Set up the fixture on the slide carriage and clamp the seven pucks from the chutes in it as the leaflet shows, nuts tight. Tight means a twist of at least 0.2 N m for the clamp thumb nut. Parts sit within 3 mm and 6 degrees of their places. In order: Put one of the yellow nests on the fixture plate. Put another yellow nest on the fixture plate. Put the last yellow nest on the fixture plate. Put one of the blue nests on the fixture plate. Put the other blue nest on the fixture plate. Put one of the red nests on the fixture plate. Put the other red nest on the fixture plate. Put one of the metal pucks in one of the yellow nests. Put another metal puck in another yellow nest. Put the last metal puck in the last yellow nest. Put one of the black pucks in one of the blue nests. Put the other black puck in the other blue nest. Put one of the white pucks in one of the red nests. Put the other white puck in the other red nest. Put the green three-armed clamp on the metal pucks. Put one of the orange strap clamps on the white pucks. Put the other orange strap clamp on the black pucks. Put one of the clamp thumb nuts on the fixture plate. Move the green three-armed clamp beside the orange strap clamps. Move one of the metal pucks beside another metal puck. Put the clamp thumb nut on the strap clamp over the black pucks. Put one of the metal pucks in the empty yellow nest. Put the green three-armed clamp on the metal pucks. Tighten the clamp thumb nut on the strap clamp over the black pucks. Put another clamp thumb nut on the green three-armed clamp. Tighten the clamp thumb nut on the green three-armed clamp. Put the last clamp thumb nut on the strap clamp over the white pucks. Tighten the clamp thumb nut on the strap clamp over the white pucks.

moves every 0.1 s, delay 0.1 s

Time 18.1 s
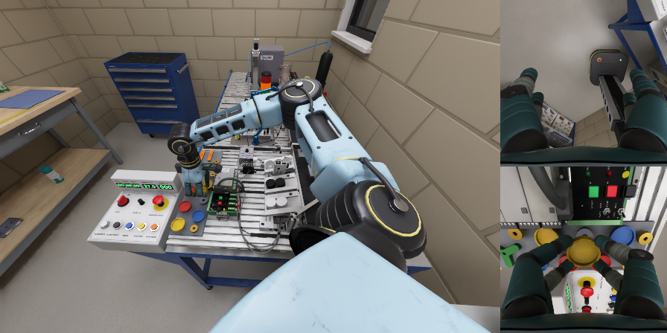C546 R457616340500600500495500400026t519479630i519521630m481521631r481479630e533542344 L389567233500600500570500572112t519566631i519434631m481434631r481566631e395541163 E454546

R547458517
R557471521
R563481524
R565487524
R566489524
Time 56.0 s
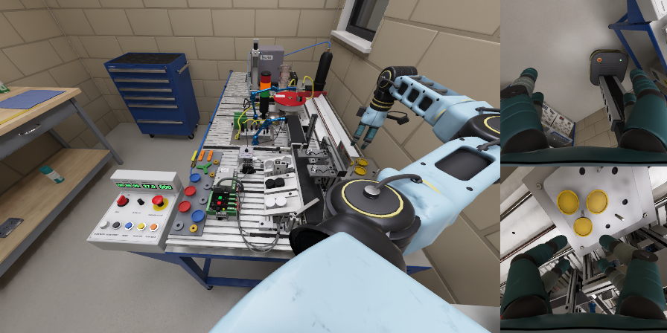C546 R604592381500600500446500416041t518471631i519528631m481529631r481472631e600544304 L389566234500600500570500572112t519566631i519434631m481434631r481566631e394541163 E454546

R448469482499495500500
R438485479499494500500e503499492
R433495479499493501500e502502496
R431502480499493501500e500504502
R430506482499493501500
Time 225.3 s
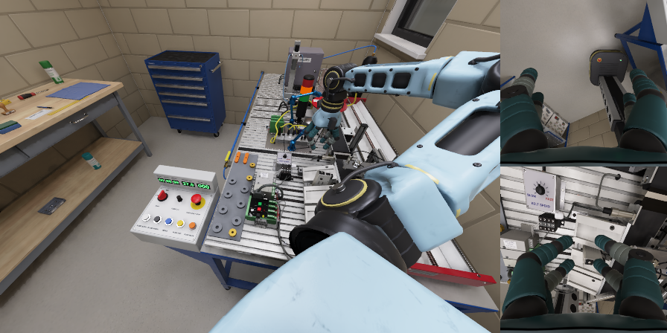C546 R557596375501600499600499501027t518479631i519522631m481521631r481479631e591524309 L389567234500600500570500572112t519566631i519434631m481434631r481566631e394541163 E454546

R437512526501505501500
R436511526501505501500
R436511526501505501500
R442511525501506501500e464605544
R449512523501507501500
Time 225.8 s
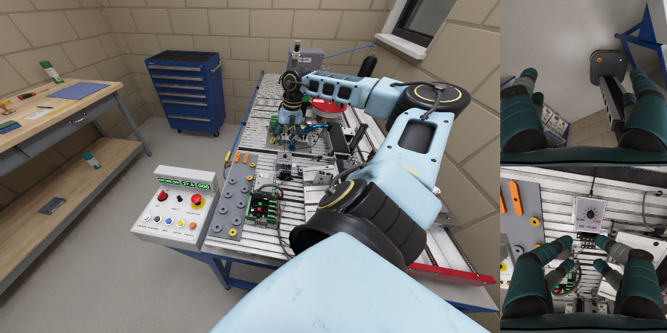C546 R530600386501600499600499495027t518479631i519522631m481522631r481479631e581550330 L389567233500600500570500572112t519566631i519434631m481434631r481566631e395541163 E454546

R447511522500507501500
R441510522501506500500e433544527
R436512522501505499500
R436517523502505499500
R445527520502504499500
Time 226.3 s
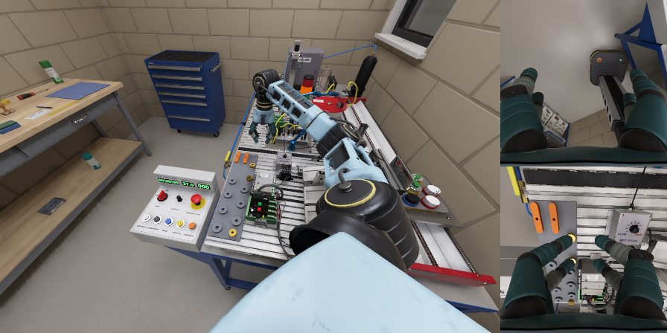C546 R507606396500600498599500485027t518479631i519522631m481522631r481479631e555571340 L389567233500600500570500572112t519566631i519434631m481434631r481566631e395541163 E454546

R458540516502503500500
R474544510
R487540505
R495528501
R498516499
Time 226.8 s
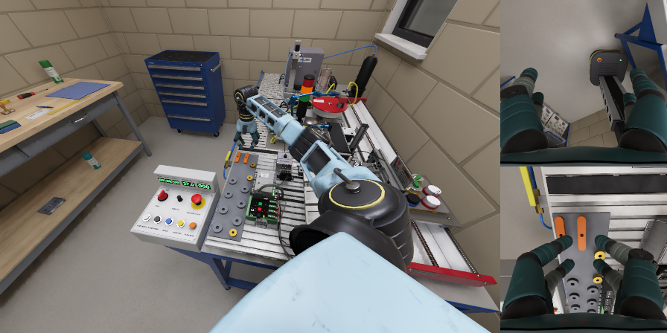C546 R496622401500600499598500482027t518479631i519522631m481522631r481479631e542575341 L389567233500600500570500572112t519566631i519434631m481434631r481566631e395541162 E454546

R499506499
hold
hold
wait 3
R502499499
hold
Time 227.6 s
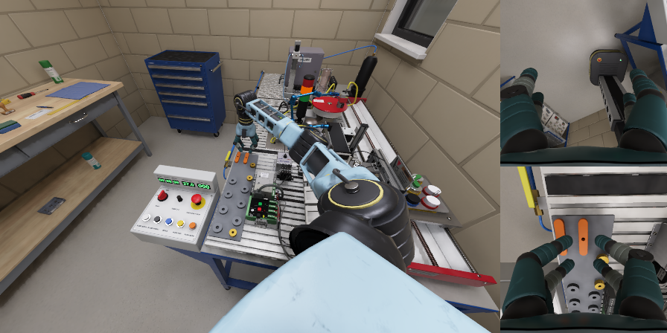C546 R495623401500600500598500483027t518479631i519522631m481522631r481479631e543576341 L389567233500600500570500572112t519566631i519434631m481434631r481566631e395541163 E454546

hold
hold
R501507497
R500516496
R500525496
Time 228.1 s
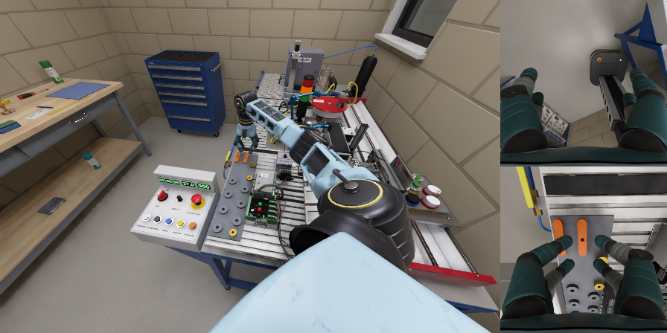C546 R496626401500600500598500483027t518479631i519522631m481522631r481479631e543577340 L389567233500600500570500572112t519566631i519434631m481434631r481566631e395541163 E454546

R500530496
R500530497
R500525498
R501516499
hold
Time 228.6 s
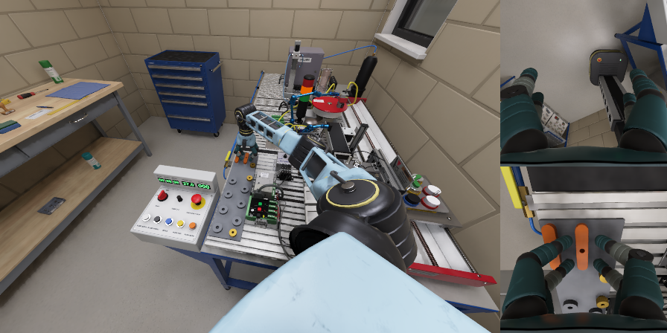C546 R496637400500600500598500483027t518479631i519522631m481522631r481479631e542580339 L389567233500600500570500572112t519566631i519434631m481434631r481566631e395541163 E454546

hold
Rt500504500i500496500m500495500r500504500
hold
R500500499t500504500i500496500r500504500
Rt500504500i500496500m500495500r500504500
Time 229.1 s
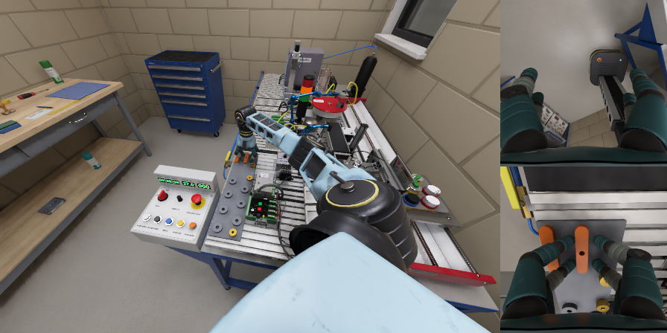C546 R496637400500600500598500483020t518482631i519518631m481519631r481482631e542580339 L389567233500600500569500572112t519566631i519434631m481434631r481566631e395541163 E454546

Rt500504500i500496500m500495500r500504500
Rt500504500i500496500m500495500r500504500
Rt500505500i500499500m500495500r500504500
Rt500502499i500496499m500495498r500504499
Rt500506497i500488495m500488495r500511495
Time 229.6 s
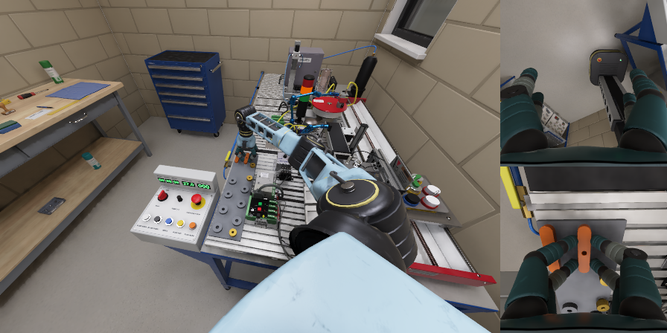C546 R495637400500600500598500483014t518486631i519517631m481516632r481485631e542580339 L389567233500600500570500572112t519566631i519434631m481434631r481566631e395541163 E454546

Rt500511495i500480492m500481492r500517492
Rt500511495i500480491m500481491r500518491
Ri500482492r500517492
hold
Rm500482492
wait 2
R501490499
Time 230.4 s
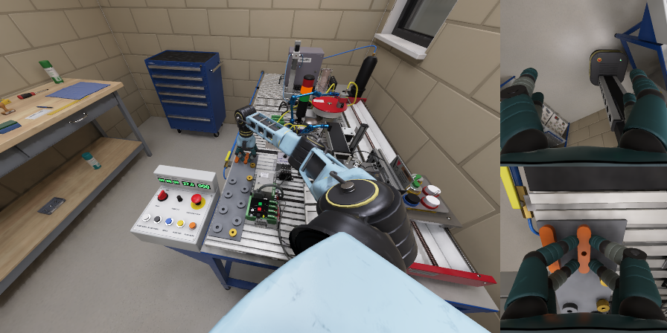C546 R495637400500600500598500483012t518487630i519514630m481514631r481487630e542580339 L389567233500600500570500572112t519566631i519434631m481434631r481566631e395541163 E454546

R501478499
R501460499
R502447498
R508439496e507484505
R516437492e513484504
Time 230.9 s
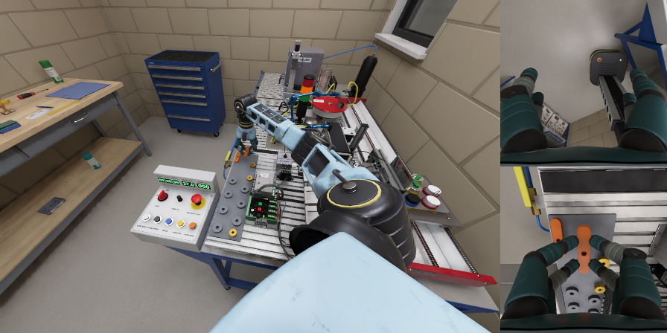C546 R496621400500600500598500483012t518487630i519514630m481514631r481487630e545576341 L389567233500600500570500572112t519566631i519434631m481434631r481566631e395541163 E454546

R530443487500502500500
R543453482499504500500e544480496
R555467477499505500500
R562479474499505500500
R564485472499505500500
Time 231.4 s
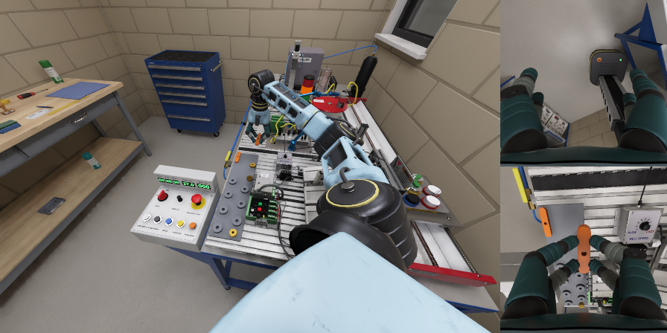C546 R513604393499600501597501478011t518487630i519514630m481514631r481487630e565567338 L389567233500600500570500572112t519566631i519434631m481434631r481566631e395541162 E454546

R564487471499505499500
R563487471499505499500e554417461
R562486470498505499500e540413455
R564486470498506500500e529426452
R565487470498507501500
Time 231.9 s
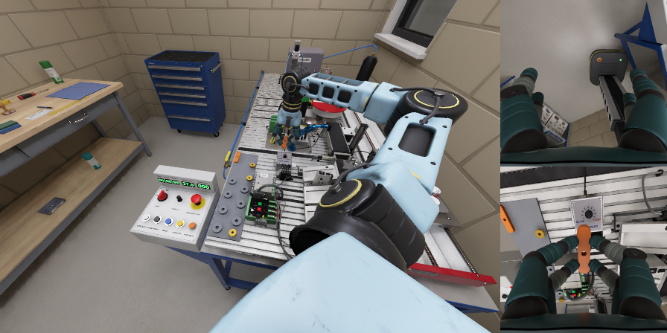C546 R540599382501600501596500471011t518487630i519514630m481514631r481487630e587537321 L389567233500600500569500572112t519566631i519434631m481434631r481566631e394541163 E454546

R566487471499507501500
R566487472499507501500
R566487472499506500500
R565486472499506500500
R565486471500506499500
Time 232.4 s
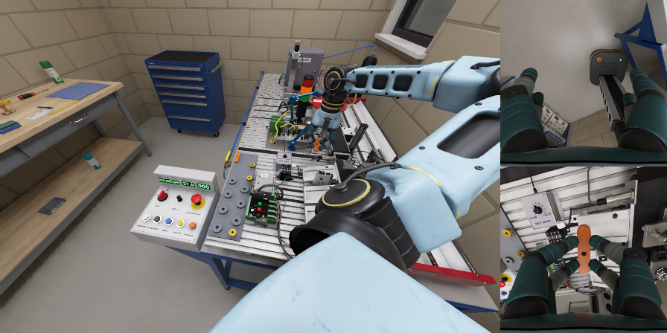C546 R566594370499600500593501463011t518487630i519514630m481514631r481487630e594522301 L389567233500600500569500572112t519566631i519434631m481434631r481566631e394541163 E454546

R564485472500506499500
R565484472500506499500
R565484472499506500500
R565484472499506500500
R565485473499506500500
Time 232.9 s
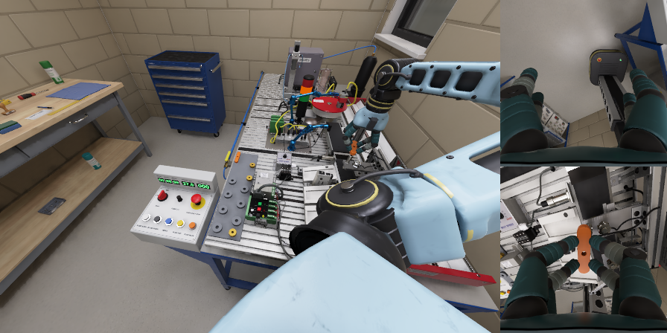C546 R593587359499600500589501455011t518487630i519514630m481514631r481487630e597519284 L389567234500600500570500572112t519566631i519434631m481434631r481566631e394541163 E454546

R566487474499505499500e507510476
R566489475500505499500e512521479
R567492476500506499500e512524484
R568495477500506499500e509520491
R568499477499506499500
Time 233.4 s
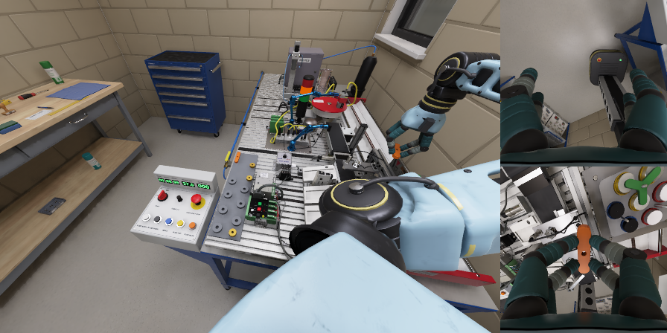C546 R620583350499600501585501448011t518487630i519514630m481514631r481487630e601526276 L389567234500600500570500572112t519566631i519434631m481434631r481566631e394541163 E454546

R567504478499506499500
R565513479499506499500
R562524480500506499500
R556535481500506498500
R550543482500506498500
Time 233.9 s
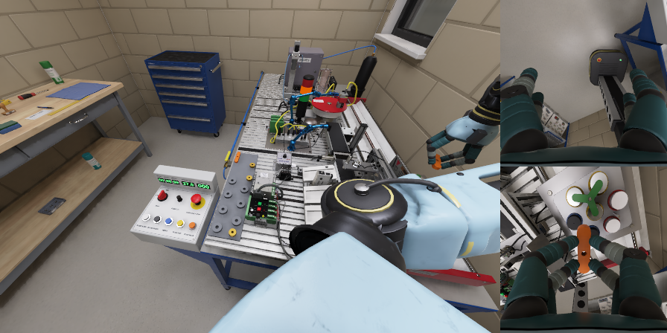C546 R647590342498600500580502441011t518487630i519514630m481514631r481487630e603533280 L389567234500600500570500572112t519566631i519434631m481434631r481566631e394541163 E454546

R544548483500505498500
R538549485500505498500
R526543490
R515534494
R507520497
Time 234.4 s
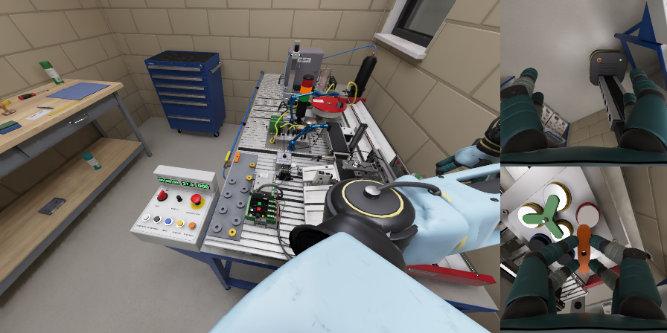C546 R661609337498600500577501436011t518487630i519514630m481514631r481487630e605545286 L389567234500600500569500572112t519566631i519434631m481434631r481566631e394541163 E454546

hold
hold
hold
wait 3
R499500499
hold
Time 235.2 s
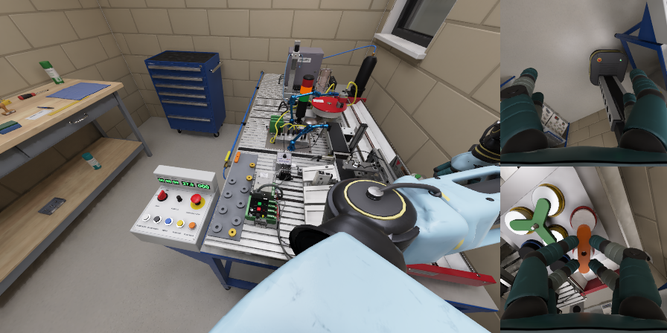C546 R662611336500600500577500436011t518487630i519514630m481514631r481487630e605546286 L389567234500600500570500572112t519566631i519434631m481434631r481566631e394541163 E454546

hold
R499499499
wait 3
R499500500
R499503500
R499505500
R499505499
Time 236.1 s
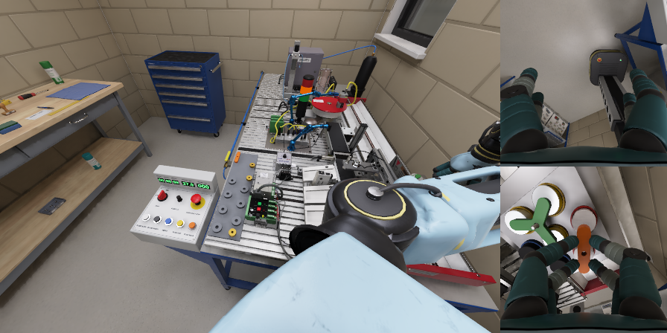C546 R661612336500600500577500436011t518487630i519514630m481514631r481487630e605546286 L389567234500600500570500572112t519566631i519434631m481434631r481566631e394541163 E454546

R500505499
R500505499
R500505499
R499505499
R499505499
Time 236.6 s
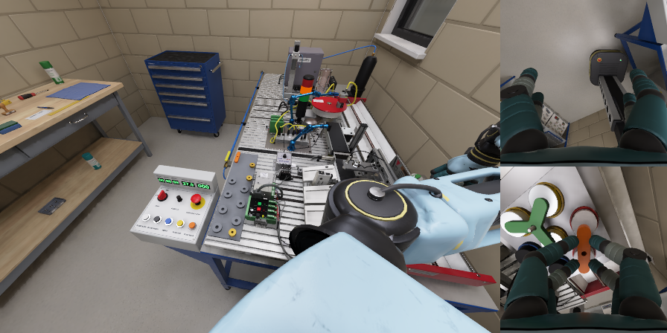C546 R661615336500600500577500436011t518487630i519514630m481514631r481487630e605548286 L389567234500600500570500572112t519566631i519434631m481434631r481566631e394541163 E454546

R499506499
R500506499
R500506499
R500505500
R499505500
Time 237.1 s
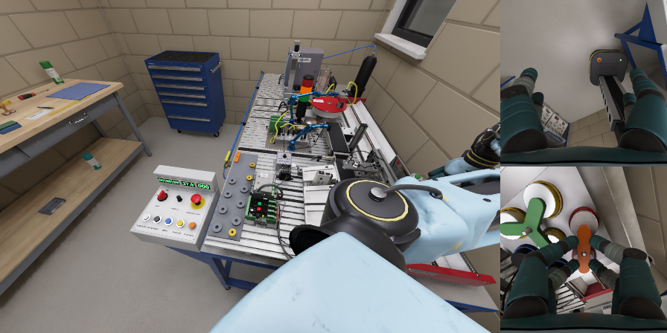C546 R661617336500600500577500436011t518487630i519514630m481514631r481487630e605549286 L389567234500600500570500572112t519566631i519434631m481434631r481566631e394541163 E454546

R499505499
R499505499
R500504499
hold
R500502500500499500500
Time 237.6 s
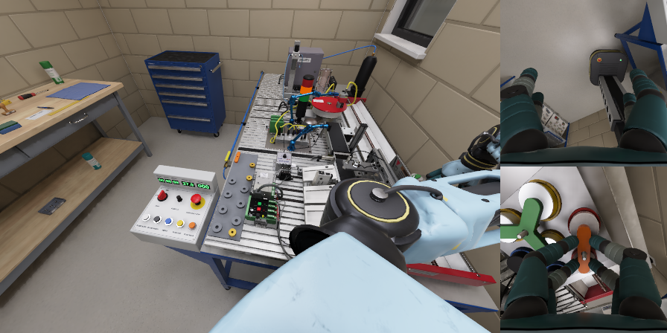C546 R661619336500600500577500436011t518487630i519514630m481514630r481487630e605550287 L389567234500600500570500572112t519566631i519434631m481434631r481566631e394541163 E454546

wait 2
R500501500500500500500
Rt500508497i500486495m500486495r500513495
Rt500503499i500495498m500495498r500505498
R500500500t500499500i500501500m500501500r500499500
R500499500t500497500i500503500m500503500r500497500
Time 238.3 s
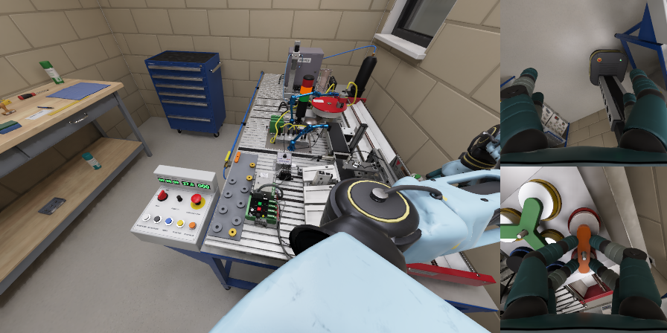C546 R661619337500600500577500436014t518486630i519515631m481515631r481486630e606550287 L389567234500600500569500572112t519566631i519434631m481434631r481566631e394541163 E454546

R500496500t500497500i500503500m500503500r500497500
R499488500
R497476500t500497500i500503500m500503500r500496500
R492461501t500496500i500503500m500503500
R486449503500499500500m500503500r500497500
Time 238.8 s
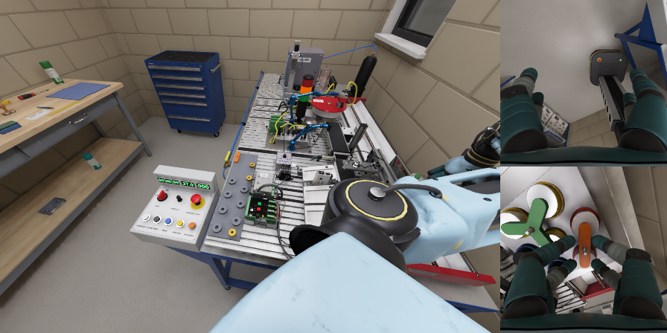C546 R660613337500600500577500436022t518481630i519519631m481519631r481481631e605546285 L389567234500600500570500572112t519566631i519434631m481434631r481566631e394541163 E454546

R476443507500497500500i500502500r500498500
R467442511500496500500
R458446514500495501500
R451452516500494501500
R444462517500494501500e493477487
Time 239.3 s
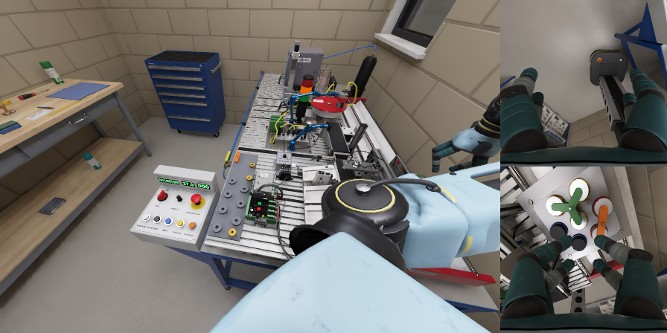C546 R647590342501600500580499441026t518479630i519521631m481521631r481479631e603531279 L389567234500600500570500572112t519566631i519434631m481434631r481566631e394541163 E454546

R438473518500494501500
R435485518500495501500
R433494519500495501500e497494496
R432501520500495501500e499498501
R432505521500495502500
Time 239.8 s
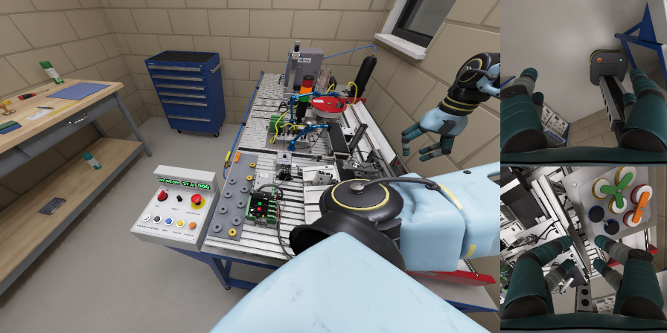C546 R620583350501600500585499447026t518479630i519521631m481521631r481479631e601526276 L389567234500600500569500572112t519566631i519434631m481434631r481566631e394541163 E454546

R432508522500495502500
R433511523500495502500
R433513524500495501500
R434515525500495501500
R435515525500495501500
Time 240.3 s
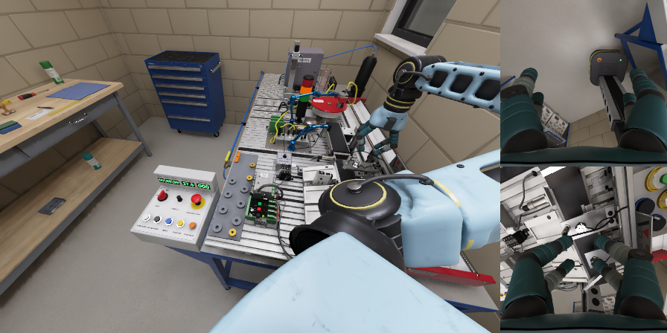C546 R592588360501600499589499454026t518479630i519521631m481521631r481479631e599524285 L389567234500600500570500572112t519566631i519434631m481434631r481566631e394541163 E454546

R435516526501495501500
R435515526501495501500
R435515525501495501500e492514543
R434514525501495501500
R434513525501495502500
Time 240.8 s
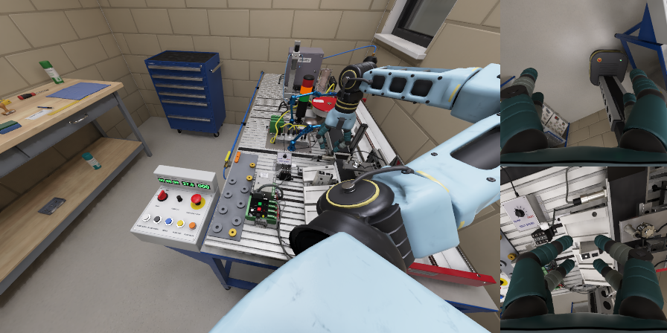C546 R565594371501600499592499460026t518479630i519521631m481521631r481479631e596528302 L389567234500600500570500572112t519566631i519434631m481434631r481566631e394541163 E454546

R434512525500495502500
R434511524500495501500
R434510524501495501500
R434510525501495501500
R434510525501495501500
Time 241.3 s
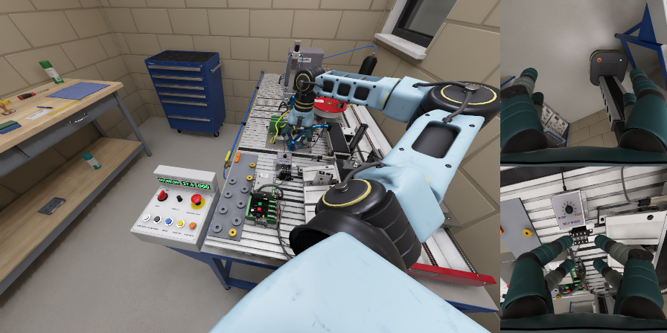C546 R538599382501600499595499468026t518479630i519521631m481521631r481479631e587542323 L389567233500600500570500572112t519566631i519434631m481434631r481566631e394541163 E454546

R434510525501495501500
R434510524501496501500e439561539
R433510524501496501500
R432509523501495500500
R432509523501494500500
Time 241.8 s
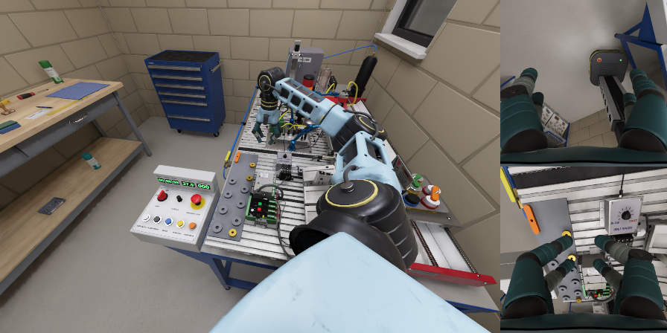C546 R510603392499600498597500474026t518479630i519521631m481521631r481479631e562566339 L389567233500600500570500572112t519566631i519434631m481434631r481566631e394541163 E454546

R434513522502494499500
R438520521502494499500
R449533517
R463543512502497500500
R479543507
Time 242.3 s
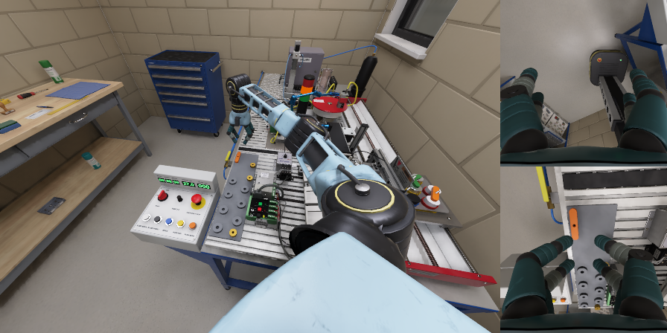C546 R487614401500600498598499481026t518479630i519521631m481521631r481479631e535569343 L389567233500600500570500572112t519566631i519434631m481434631r481566631e395541162 E454546

R491536503
R498522501
hold
hold
hold
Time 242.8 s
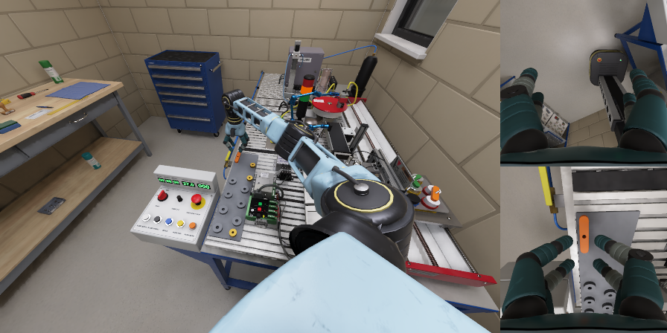C546 R484623402500600499598500481026t518479630i519521631m481521631r481479631e532572342 L389567233500600500569500572112t519566631i519434631m481434631r481566631e395541162 E454546

R500500499
hold
R501504499
R501511499500499500500
R501520499
R501528499
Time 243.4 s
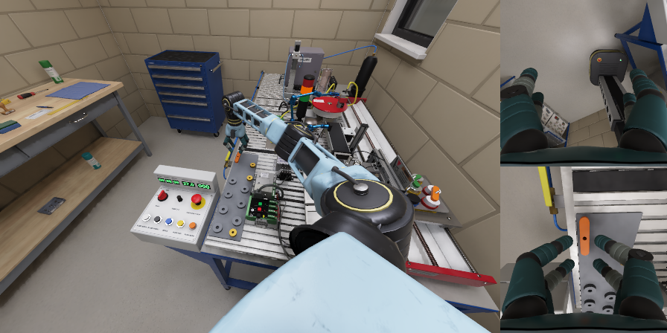C546 R484627402500600499598500482026t518479630i519521631m481521631r481479631e531573342 L389567233500600500570500572112t519566631i519434631m481434631r481566631e395541163 E454546

R502530499501499500500
R502528499
R501520499
R501511498
hold
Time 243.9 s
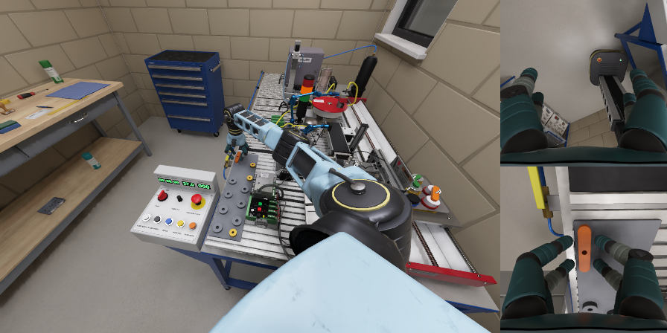C546 R484637402500600500599500483026t518479630i519521631m481521631r481479631e530576340 L389567233500600500570500572112t519566631i519434631m481434631r481566631e395541162 E454546

hold
Rt500504501i500496501m500496501r500504501
hold
Rt500504500i500496500m500496500r500504500
Rt500505500i500494500m500494500r500505500
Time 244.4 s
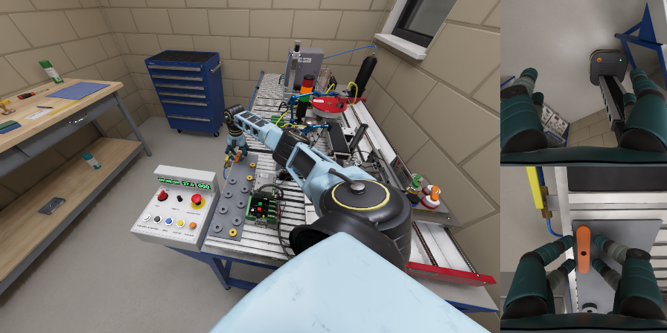C546 R485637402500600500599500483020t518483631i519519631m481519631r481482631e530576341 L389567233500600500569500572112t519566631i519434631m481434631r481566631e395541163 E454546

Rt500505500i500494500r500506500
Rt500505500m500494500
Rt500500499i500499500m500497500r500501500
Rt500505498i500491497m500492497r500507497
Rt500510496i500483493m500484493r500515493
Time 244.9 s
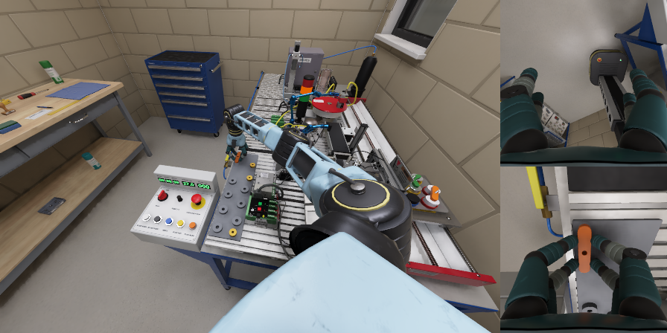C546 R485637402501600500599499483014t518486631i519516632m481516632r481486632e530576341 L389567233500600500569500572112t519566631i519434631m481434631r481566631e395541163 E454546

Rt500513494i500478490m500479490r500520490
Rr500519491
Rt500512495i500480491
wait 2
R500491500
R500479500
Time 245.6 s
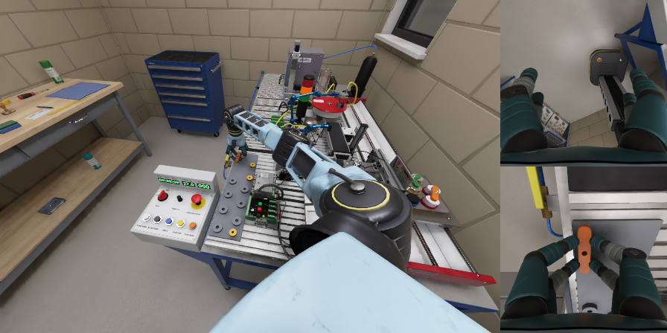C546 R484637402501600500599500483011t518487630i519515631m481515631r481487631e530576341 L389567233500600500570500572112t519566631i519434631m481434631r481566631e395541163 E454546

R501461500
R503447498
R509438496
R516437492
R530444487499498500500e532489503
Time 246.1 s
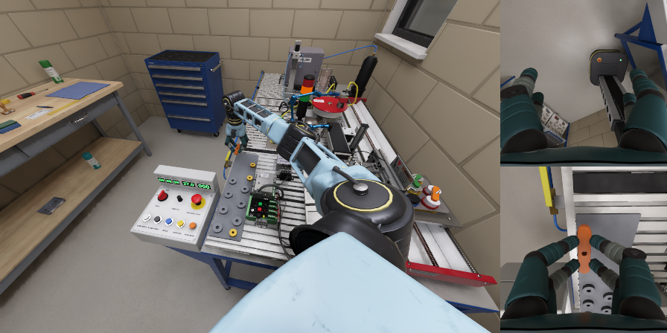C546 R486619402500600501599500483011t518487630i519515631m481515631r481487631e536570343 L390567233500600500570500572112t519566631i519434631m481434631r481566631e395541162 E454546

R543455482499496500500
R555468479499494500500
R562479476499493500500
R565486475499493500500
R565489474499494500500
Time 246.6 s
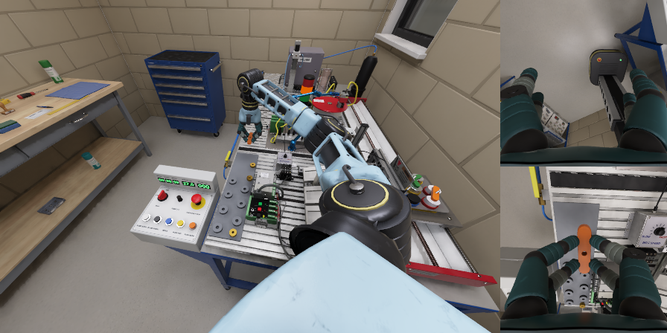C546 R505604394499600501599501490011t518487630i519515631m481515631r481487631e561566340 L389567233500600500569500572112t519566631i519434631m481434631r481566631e395541162 E454546

R565489474499494499500
R564489473499494499500
R564488472498494499500
R564488472498494500500
R565488473499494500500
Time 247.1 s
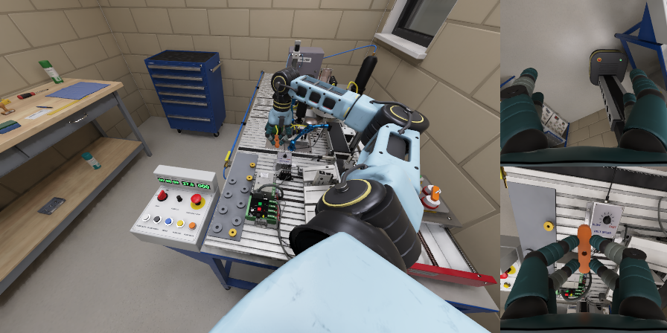C546 R532600384500600501600500499011t518487630i519515631m481515631r481487631e585544325 L389567233500600500569500572112t519566631i519434631m481434631r481566631e394541163 E454546

R565489473499494500500
R566488473499494500500
R565488473499494500500
R565487473499494500500e517480453
R565487473499494500500e515486454
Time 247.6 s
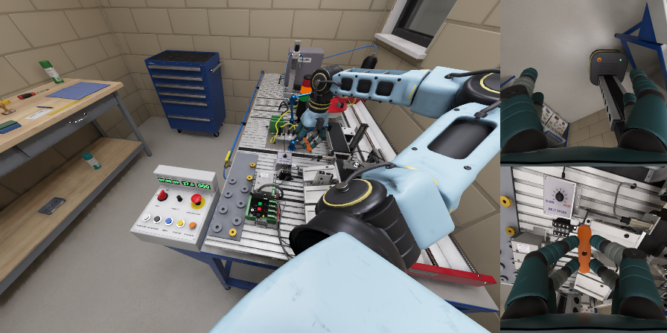C546 R558595374500600501600500508011t518487630i519515631m481515631r481487631e595527304 L389567233500600500569500572112t519566631i519434631m481434631r481566631e394541163 E454546

R565486473499494500500e513491456
R564485473499494500500
R564484473500494499500
R563484472500494499500
R564484472500494499500
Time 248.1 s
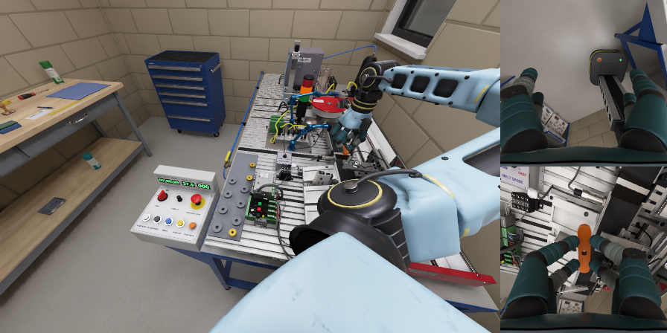C546 R585590363499600501599501516011t518487630i519515631m481515631r481487631e599524286 L389567234500600500569500572112t519566631i519434631m481434631r481566631e394541163 E454546

R564485472499494499500
R564487472499494499500
R564489472499494499500e505509479
R565491473500494499500e509521482
R565495472500494499500e511529486
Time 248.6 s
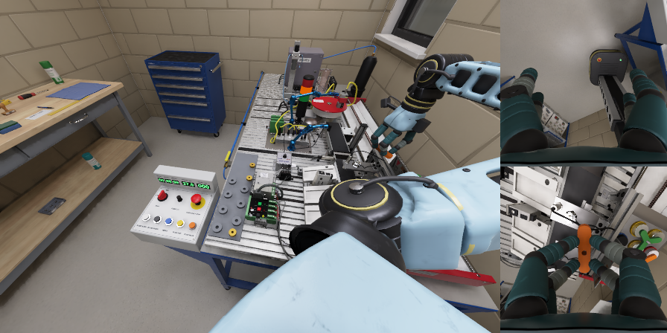C546 R611584352499600500597500525011t518487630i519515631m481515631r481487631e601528276 L389567234500600500570500572112t519566631i519434631m481434631r481566631e394541163 E454546

R564503473499493499500e509529490
R561512474499493499500e507524495
R550529478
R537545484
R521556490500499499500
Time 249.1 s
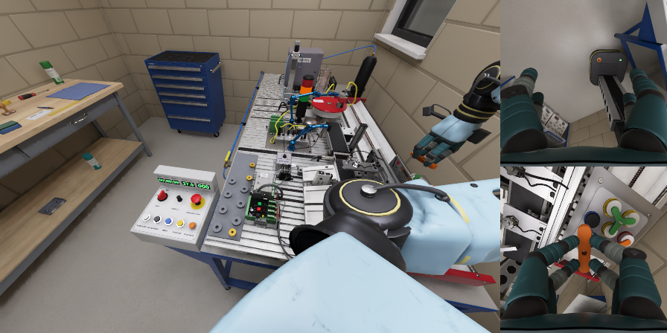C546 R636589342499600500594501533011t518487630i519515631m481515631r481487631e604538273 L389567234500600500570500572112t519566631i519434631m481434631r481566631e394541163 E454546

R510558495
R503550498t500511496i500479490
R501538499
R500522499
hold
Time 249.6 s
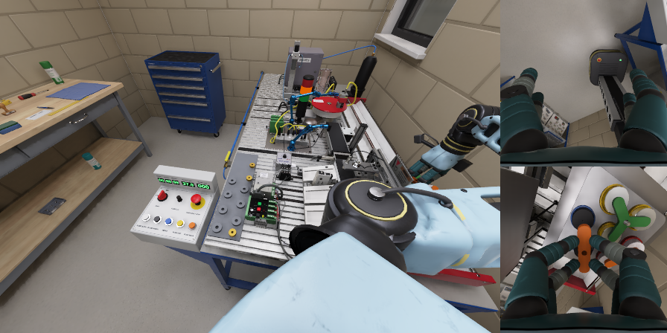C546 R640610340499600500594501534011t518487631i519515631m481515631r481487631e606545273 L389567234500600500569500572112t519566631i519434631m481434631r481566631e394541163 E454546

hold
hold
hold
R499500499t500512495i500480491
R499502499
R498504498
